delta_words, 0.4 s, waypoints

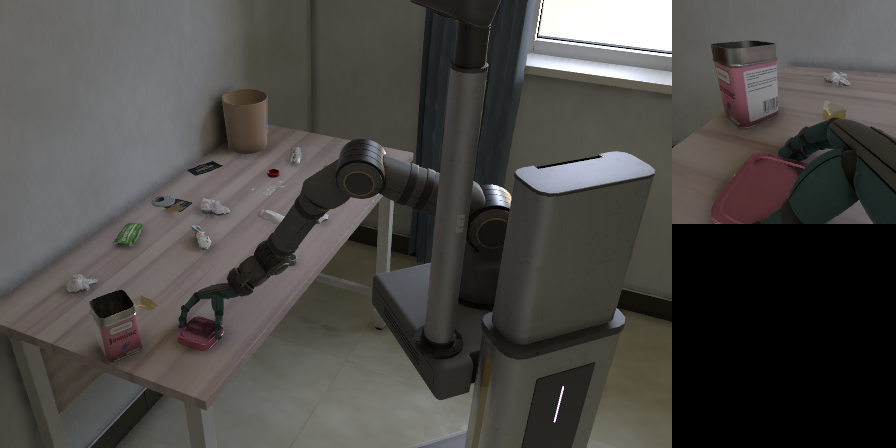R -283 923 1086, -29 71 -64, -91 0 41, 76, tips 13 -11 103, 18 76 105, 4 78 105. Camera 942, 0 52 85, 100 -1 0

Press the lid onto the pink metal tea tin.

R left 14 up 72 near 4 tipnear 1 cw 8 close 28t500521504i500485499m500489499
